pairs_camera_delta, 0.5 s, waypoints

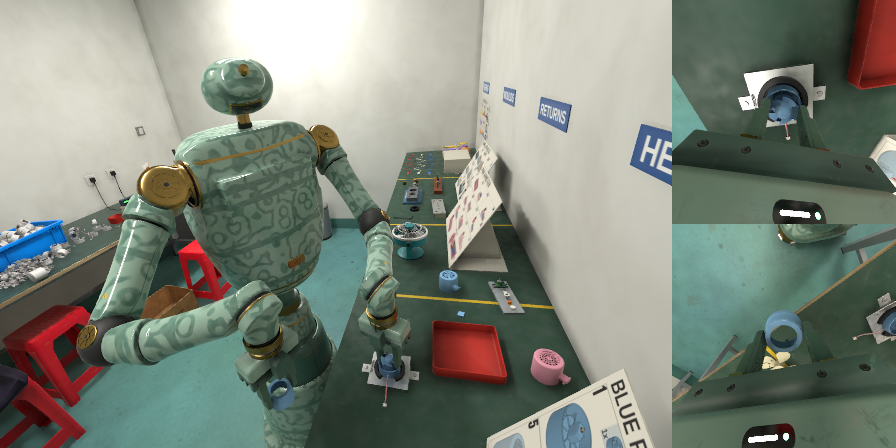R -111 328 598, 12 90 43, 65 -40 65, 50. L 129 327 738, 18 90 40, 79 11 -61, 37. Base. Camera 669, -13 -90 -42

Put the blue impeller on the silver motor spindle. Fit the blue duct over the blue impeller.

R: position x=+0 y=+0 z=+0 grip=-1 | L: position x=+1 y=+12 z=+6 grip=-7 | base forward=+0 left=+0 turn_left=+0.0
